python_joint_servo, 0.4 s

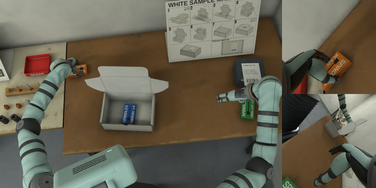R joints 51 55 -4 71 133 -125 -38, 565 -367 109, 17 1 -98, -1 100 1, 81, tips 13 -10 103, 18 89 104, 4 89 106. L joints 63 52 -40 62 67 -69 53, 698 372 22, 0 0 -100, -98 -22 0, 51, tips 14 -9 105, 17 -76 105, 4 -70 106. Torso joints 185. Base. Camera 62 -157 1189, 41 14 -90, 14 -99 -9
right.servo_j([0.894, 0.951, -0.062, 1.240, 2.325, -2.174, -0.661])
right.gripper.move(0.081)
right.move_thumb(0.013, -0.010, 0.103)
right.move_index(0.018, 0.089, 0.104)
right.move_middle(0.004, 0.089, 0.106)
left.servo_j([1.099, 0.909, -0.700, 1.083, 1.168, -1.206, 0.920])
left.gripper.move(0.051)
left.move_thumb(0.014, -0.009, 0.105)
left.move_index(0.017, -0.076, 0.105)
left.move_middle(0.004, -0.070, 0.106)
torso.move(0.185)
base.move(0.000, 0.000, 0.000)

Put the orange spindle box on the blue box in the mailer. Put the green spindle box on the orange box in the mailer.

right.servo_j([0.951, 0.941, -0.009, 0.855, 2.189, -2.182, -0.951])
right.move_index(0.017, 0.089, 0.104)
right.move_middle(0.004, 0.090, 0.106)
left.gripper.move(0.036)
left.move_thumb(0.013, -0.025, 0.103)
left.move_index(0.017, -0.075, 0.105)
left.move_middle(0.004, -0.053, 0.102)
